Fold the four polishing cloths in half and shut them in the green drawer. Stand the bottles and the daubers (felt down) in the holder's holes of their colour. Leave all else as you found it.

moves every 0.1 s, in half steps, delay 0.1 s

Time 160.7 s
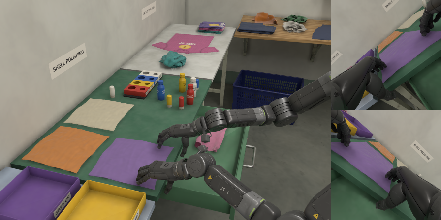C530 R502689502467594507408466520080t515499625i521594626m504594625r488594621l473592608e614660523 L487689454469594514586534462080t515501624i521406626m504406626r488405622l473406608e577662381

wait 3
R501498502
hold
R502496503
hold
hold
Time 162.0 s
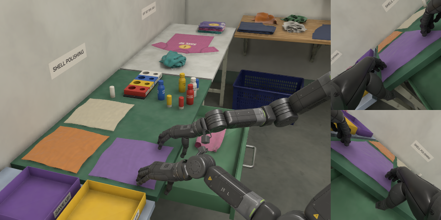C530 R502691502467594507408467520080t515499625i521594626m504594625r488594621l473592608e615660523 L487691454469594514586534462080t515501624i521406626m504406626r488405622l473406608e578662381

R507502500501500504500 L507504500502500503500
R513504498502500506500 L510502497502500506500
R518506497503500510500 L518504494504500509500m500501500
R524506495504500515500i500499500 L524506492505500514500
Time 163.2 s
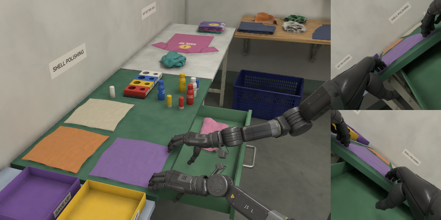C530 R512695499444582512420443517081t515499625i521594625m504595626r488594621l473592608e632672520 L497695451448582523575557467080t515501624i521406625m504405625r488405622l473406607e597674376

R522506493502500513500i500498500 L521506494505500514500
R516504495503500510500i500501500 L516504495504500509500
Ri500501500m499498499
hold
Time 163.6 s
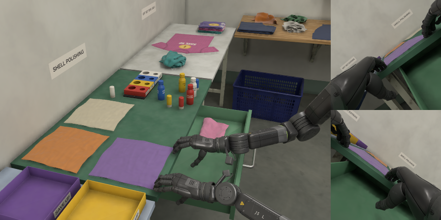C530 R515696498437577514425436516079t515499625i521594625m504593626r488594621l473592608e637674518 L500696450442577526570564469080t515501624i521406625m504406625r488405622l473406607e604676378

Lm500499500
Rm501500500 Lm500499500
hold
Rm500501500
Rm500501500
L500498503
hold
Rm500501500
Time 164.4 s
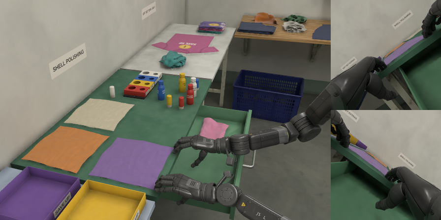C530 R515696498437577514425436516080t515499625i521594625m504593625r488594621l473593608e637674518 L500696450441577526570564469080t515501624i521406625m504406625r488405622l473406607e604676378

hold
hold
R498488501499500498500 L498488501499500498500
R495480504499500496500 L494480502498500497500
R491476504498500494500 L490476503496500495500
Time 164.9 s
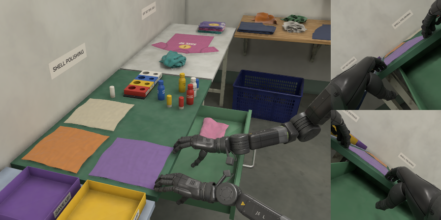C530 R515694498438578513424437516080t515499625i521594625m504594625r488594621l473593608e636674519 L499694450442577526571563469080t515501624i521406625m504406625r488405622l473406607e602676377

R488482504498500491500 L488482504497500492500
R482486506497500490500 L485484506496500488500
R477488510498500487500 L478486507495500486500
R473488510496500485500 L474486509493500488500e445472496
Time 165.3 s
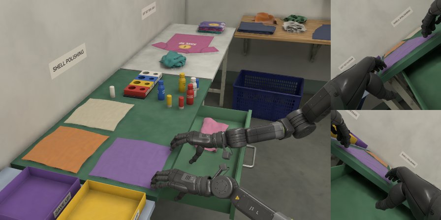C530 R512692499444582512420442517080t515499625i521594625m504594625r488594621l473593608e631671521 L496692451448582523575557467080t515501624i521406625m504406625r488405622l473406607e595672376

R473488510498500484500 L472488509494500485500
R472488509498500484500e455470513 L472488509494500485500
R474488509496500485500 L474488509495500486500
R477490510496500488500 L479492508494500489500
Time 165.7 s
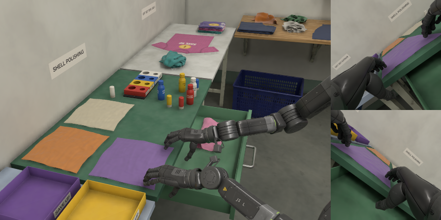C530 R506691501453588511414452518080t515499625i521594625m504594625r488594621l473593608e623666523 L491690453456588520580548465080t515501624i521406625m504406625r488405622l473406607e585667377

R482494506497500490500 L482494506496500491500
R486502505498500491500 L488502504497500492500
R491508502498500494500 L492508503498500494500
R496514501 L497514502
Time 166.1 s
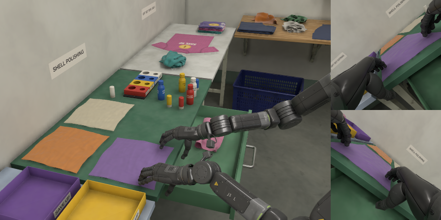C530 R503691502458590509412457519080t515499625i521594625m504594625r488594621l473593608e619663523 L488691454461590518583543464080t515501624i521406625m504406625r488405622l473406607e581664379

R500518500 L498516501
L503512500
L503504500
Rm500500501
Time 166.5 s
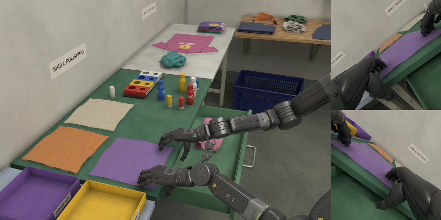C530 R503693502458590509412457519081t515499625i521595625m504595625r488594621l473593608e619663522 L488693454461590518583543464081t515501624i521405625m504405625r488405622l473406607e581664379

R501502502 Lm500501500
Rm500499501
R503502500 Lm500501500
R506502501 L504500499
R507502500 L509500498m500502500
R512502499 L513500498
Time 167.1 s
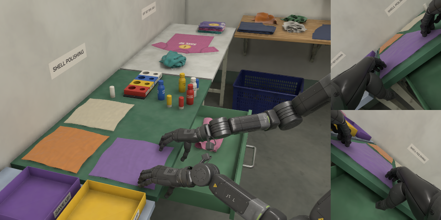C530 R503693502458590509412457519081t515499625i521595625m504596625r488594621l473593608e619664522 L488693454461590518583543464081t515501624i521405625m504404625r488405622l473406607e581665379

R518502497 L516500495
R521502494m501496500 L521500494
R522500493m501495500 L522500493m500504501
R522500493m500494500 L522500493i500502501
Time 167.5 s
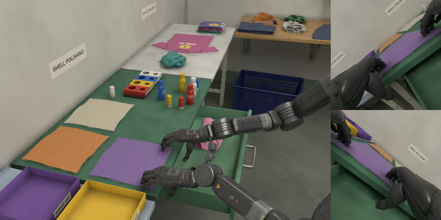C530 R506693501458590509412457519082t515499625i521596625m504597625r488594621l473593608e621665523 L491693453461590518583543464082t515501624i521404625m504404625r488405622l473406607e583666377

R524500495i500498501m500494500 L521500492i500503501
R524502495 L522500493m501505500
R524502495i500497501m500494500 L522502493i500503500
R522502493i500497500l500503499 L522502493m501505500
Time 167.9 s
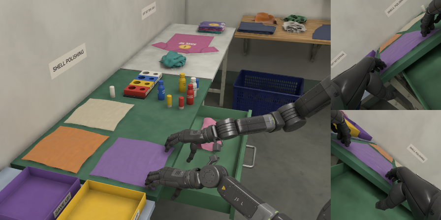C530 R510693500458590509412457519082t515499625i521596626m504596625r488594621l473593608e624667523 L495693452461590518583543464081t515501624i521405626m504405625r488405622l473406607e586667375

R522502493 L522502493i500503500
R525502494i500497500 L522502493i500503500m500505500
R524502495m500494500 L522502493
R521502494e510504507 L521502494
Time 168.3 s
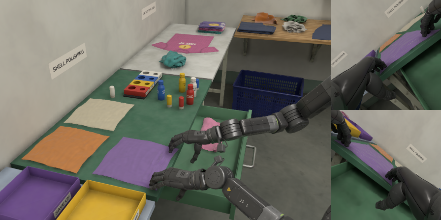C530 R514693499458590509412457519081t515499625i521594625m504595625r488594621l472596607e627668524 L498693450461590518583543464080t515501624i521406625m505405625r488405622l473406607e589668373

R518502494e508502507 L518502494
R516502495 L514502495m499505500
L510502497
Rm499494500 Lm499506500
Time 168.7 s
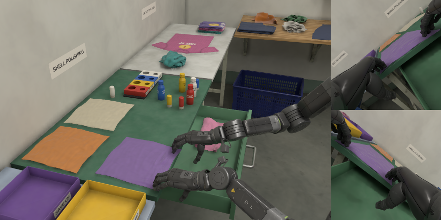C530 R516693498458590509412457519080t515499625i521594625m504595625r488594621l472596607e629668525 L501693450461590518583543464080t515501624i521406625m504405625r488405622l473406607e590669372

Lm500506500
R504502499 Li500502501
Rm500494500
Rt500496499i500502500m500498500r500504500l500503499 L504500499t500503500i500499501m500503500r500497500l499496498
R506494501t500491499i500508500m500505501r500508500l500507496 L504492499t500508499i500495500m500496500r500491500l499493497
R506486501t500489499i500511499m500510501r500511500l500508496 L502484499t500511499i500488498m500490501l499490495
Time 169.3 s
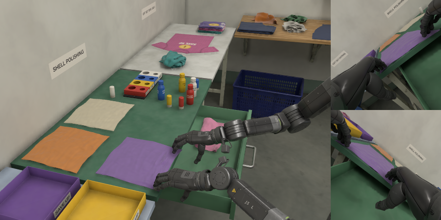C530 R517693498458590509412457519087t515495624i521598626m504596625r488598621l473597606e629669525 L501693449461590518583543464084t515504624i521404626m504405625r488402622l473404607e590669372

R504482502i500509498m500511500l499507496 L500480500i500488497m500488500r500493500
R501484502i500503499r500505500 L498484501i500493498r500495500
R495490504m500503499 L494492505i500499500
R488494507 L484496509
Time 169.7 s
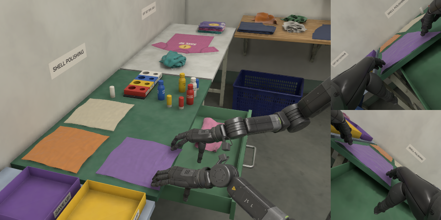C530 R517691498459591509411458519096t515488623i521604625m504607626r488607621l472601604e628668525 L501691450461591517583542464096t515512623i521393624m504394625r488393622l472397603e589668372

R480498510 L475498514
R475498514 L469498516
R472498516 L465498516
R472498516 L463498518
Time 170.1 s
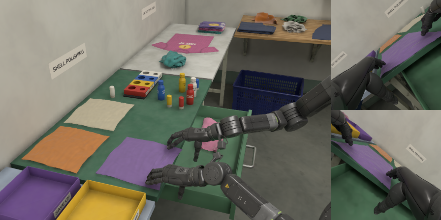C530 R512691500459591509411458519096t515488623i521604625m504607625r488607621l473601604e625666525 L495691452461591517583542464096t515512623i521394624m504393625r488393622l472397603e585667376

R470498513 L463498518e470482523
R473498510 L466496515
R474500509 L470498510
R479504508 L474502509
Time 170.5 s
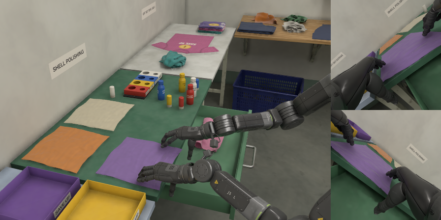C530 R506691503459591509411458519096t515488623i521604625m504607625r488607621l473601604e621664524 L488691455461591517583542464096t515512623i521394624m504393625r488393622l472397603e580664380

R485508506 L483508508
R492510503 L489510506
R498514501 L497516502
R500516500 L500516500
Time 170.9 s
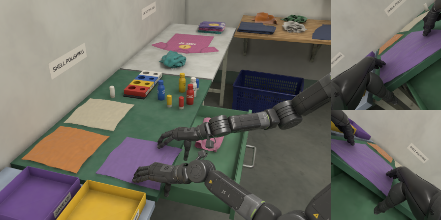C530 R503693504459591509411458519096t515488623i521604625m504607625r488607621l473601604e619663523 L485693456461591517583542464096t515512623i521394624m504393625r488393622l472397603e579663383

L502512499
R503504500
R507504500m501499500 L506502498
R510502497i501502499 L510500497m500501500
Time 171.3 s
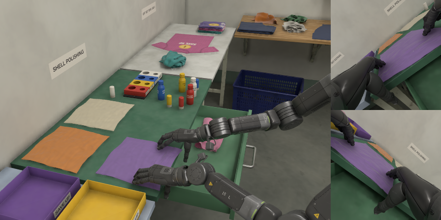C530 R504695503458590509412457519096t515488623i521605624m504608625r488607621l473601604e620664522 L485695456461590517583543464096t515512623i521394624m504392625r488393622l472397603e579664383

R513502498 L513500498
R515500496 L515498496m500504501
R516500495m500497501 L515498496
R516500495 L514498495
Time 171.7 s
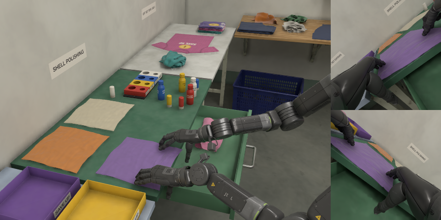C530 R506695503458590509412457519096t515488623i521605624m504607625r488607621l473601604e622665523 L487695456461590517583543464096t515512623i521394624m504392625r488393622l472397603e581665381

R516502495m500497501 L514500495m501504501
R515502496 L514500495m501505501
R515502496i500502499e506502508 L515500496
R516502498 L514498495m500505500
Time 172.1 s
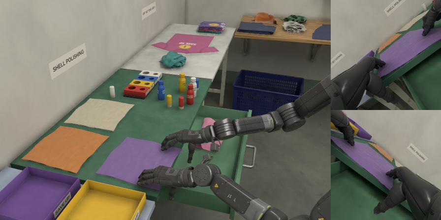C530 R508695502458590509412457519096t515488623i521605624m504608625r488607621l473601604e623666523 L490695455461590517583543464096t515512623i521394624m505392625r488393622l472397603e582666380

R518502497m500496501 L515498496m500505500
R518502497m500495501 L515500496m500506501
R516502495 L515500496
R515502496i500502499 L513500498m499505501
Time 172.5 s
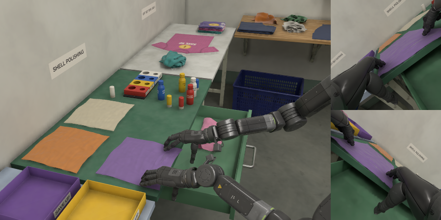C530 R511695501458590509412457519096t515488623i521605624m504608625r488607621l473601604e625667524 L492695454461590517583543464096t515512623i521394624m505393625r488393622l472397603e584667378

Rm499495500 L509500498
R507502500m499494500 Lm499505501
Ri500503498
hold
Rm500495501
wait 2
Ri500504498
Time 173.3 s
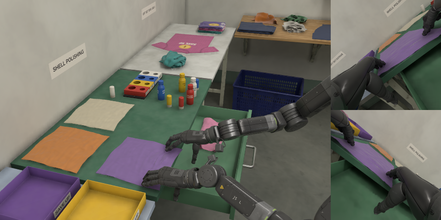C530 R512694501458590509412457519096t515488623i521606624m504607625r488607621l472601604e626667524 L493695454461590517583543464096t515512623i521394624m504393625r488393622l472397603e585667378

Lm500506501
Ri500505498m500494502
Ri500505497
Ri500503499
Ri500501500
Rt500509501i500495501m500498500r500495500l500495503
R504504499501500502500t500515502i500488502m500499500r500490500l500491504
R503506500502500506500t500515501i500486501r500488500l500489505
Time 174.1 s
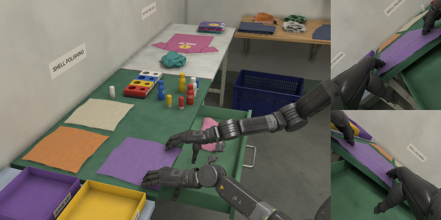C530 R512694501458590509412457519096t515493624i521604625m504607625r488604622l473598606e626667524 L493695454461590517583543464096t515512623i521394624m504393625r488393622l472397603e585667378

R502506499502500509500t500512500i500485501m500499500r500488500l500488502
R502504499500500507500t500511500i500498501r500488500l500488501
R502504499502500506500t500512500r500488500l500490500
R502504499503500508500t500515500r500488500l500490500
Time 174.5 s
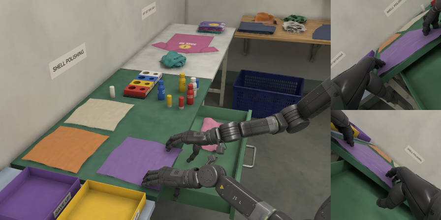C530 R511695501452587510415451518078t515509625i521599625m504606625r487591621l473581609e628669523 L493695454461590517583543464096t515512623i521394624m504394625r488393622l472397603e585667378

R500504500502500509500t500513500r500488500l500490500
R502504499502500509500t500510500r500499500l500490500
R502504499500500507500t500508500r500501500l500494500
R502502499500502507500t500508500l500495500
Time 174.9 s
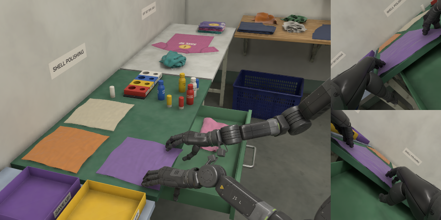C530 R511695501447584512418446517063t515524625i521600625m504606625r487588622l473569610e630670522 L493695454461590517583543464096t515512623i521394624m504394625r488393622l472397603e585667378

R500500500502500509500t500500499i500496500m500497500r501507500l500528497 Lm500506502
R498500501503500510500t500502498i500493500m500495500r501506500l500527497
R498498501501500512500t500502498i500493500m500495500r500503500l500521496
R497498500501500512500t500504499i500495501r500499500 Lm500505501
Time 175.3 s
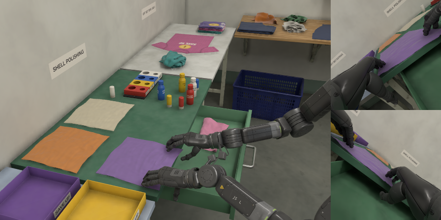C530 R510695501442581513421441517055t515528623i521595625m504602625r488594622l472593608e631671520 L493694454461590517583543464096t515512623i521394624m504394626r488393622l472397603e585667378

R500498500502500513500t500496501i500497500m500497500r500496500l500496501
R498498501502500513500t500496502i500492500m500492500r500491500l500491501
R500498500502500513500t500497501i500490499m500488500r500488500l500488501 Lm500505500
R500496500503500510500i500489500m500488500r500488500
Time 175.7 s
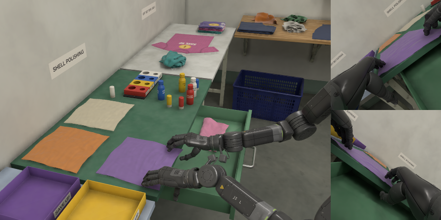C530 R509695501436575514426434516050t515527624i521588625m504596625r488587622l473585610e633673517 L493694454461590517583543464096t515512623i521394624m504394626r488393622l472397603e585667378

R502496499503500510500t500501500i500488500m500488500r500488500l499491499e504504492
R500496500i500488500m500488500r500488500l499491499 L503500500
R502496499501500504500i500488500m500488500r500488500l500490500
R502494499t500502500i500501500m500488500r500495500l500495500 Lm499505501
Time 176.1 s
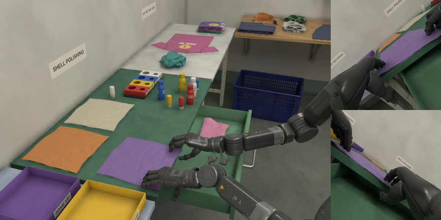C530 R509694501431571515430430515037t515527624i521578626m504580625r488573622l472572609e634674516 L493695454461590517583543464096t515512623i521394624m504394625r488393622l472397603e585667378

R504494499i500503500m500488500r500502499l500495500
R504492499t500503500m500487500l500496500
R504488499t500499500i500497500m500498499r500499500l500503500
R504488499t500505499i500493499m500498498r500499500l500504500
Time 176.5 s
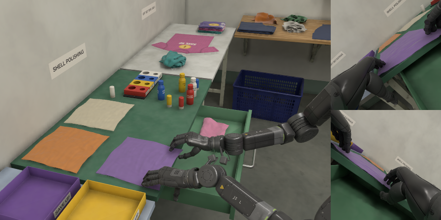C530 R509692501431571515431429515031t515529624i521580626m504571627r487573621l473566609e634674516 L493695454461590517583543464096t515512623i521394624m504394625r488393622l472397603e585667378

R504488499t500502500i500496500m500497499r500497500l500498500 Lm500505501
R502486499i500494500m500499500r500495500
R502486499i500490500
R502486499t500501500i500498500m500499500r500496500l500501500
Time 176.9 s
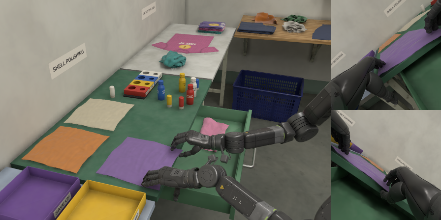C530 R509691501431571515431430515024t515531624i521572626m504569626r487568621l473565609e634673517 L493695454461590517583543464096t515512623i521394624m504394625r488393622l472397603e585667378

R500488500t500507498i500498499m500496499r500497500l500501500
R500490500t500499500i500496500m500496500r500497500l500499500
R503490500t500498500i500495500m500495500l500499500
Rm500496500
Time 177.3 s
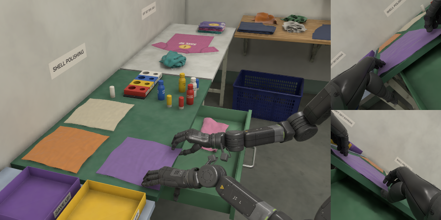C530 R509689501431571515431430515018t515533624i521566625m504566625r488564621l473565609e634673517 L493695454461590517583543464096t515512623i521394624m504394625r488393622l472397603e585667378

Rt500501500m500499500r500497500l500497500
Rt500507498i500498499m500500499r500497500
Rt500499500i500499500m500499500r500499500l500499500
Rt500502500i500497500m500498500r500497500l500497500
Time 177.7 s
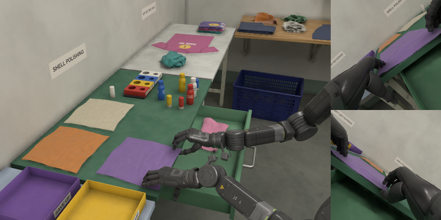C530 R509688501431571515431430515013t515535623i521563625m504564625r488561621l473562609e634673517 L493695454461590517583543464096t515512623i521394624m504394625r488393622l472397603e585667378

Rt501505498i500496499m500497499
R500494500t501510497i500494498m500496499r500497500
R500490500500500497500t500496501i500501500m500501500r500504500l500504500
R494486502498500494500t499492502
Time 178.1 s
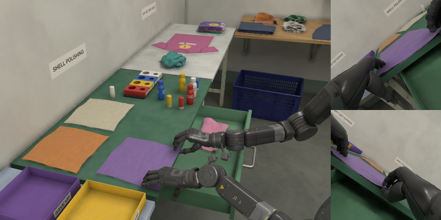C530 R509688501432571515430430515006t516538622i521559624m504560624r488559622l473561609e634673518 L493695454461590517583543464096t515512623i521394624m504394625r488393622l472397603e585667378

R491486504498500491500t499491503r500504500
R486490505497500490500t500497501i500501501
R486494505498500491500
R486496505500500493500
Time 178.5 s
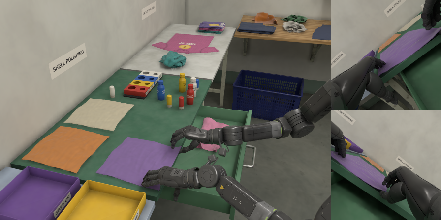C530 R507686501436576514426435516020t515528625i521562625m504563625r487563622l473565609e630671520 L493695454461590517583543464096t515512623i521394624m504394625r488393622l472397603e585667378

R486500505t500504499
hold
R492504506t500508499
Rt500510499
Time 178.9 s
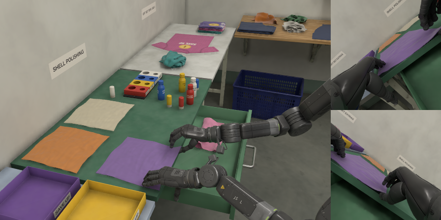C530 R507685501438577513424436516022t515525626i521562626m504563625r487563622l473565609e628670521 L493694454461590517583543464096t515512623i521394624m504394625r488393622l472397603e585667378

Rt501511498
Rt501512498 Lm500504500
Rt500508499i500495500m500496501r500496500l500495500
R496504505t500506499r500495500
R498502504i500494500m500495500r500495500l500495500
R500502503t500505499i500494500m500494500r500495500l500495500
